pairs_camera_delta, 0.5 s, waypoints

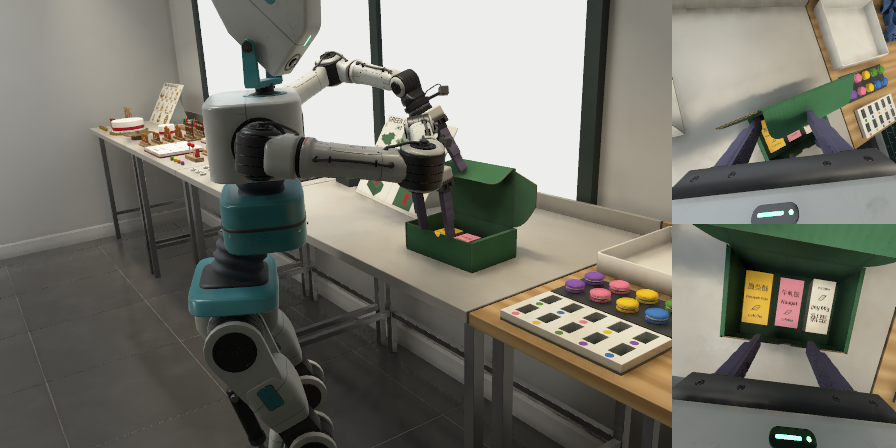R 250 9 1563, 21 89 39, 56 22 -80, 84. L 306 -141 1648, 49 87 4, 28 -12 -95, 84. Base. Camera 582, -6 -95 -30

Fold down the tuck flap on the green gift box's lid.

R: position x=+7 y=-20 z=-16 rotation rx=-0.4 ry=+0.2 rz=+0.5 grip=+1 | L: position x=-2 y=-52 z=+0 rotation rx=+2.2 ry=-14.8 rz=+0.4 grip=-1 | base forward=+0 left=+0 turn_left=+0.0
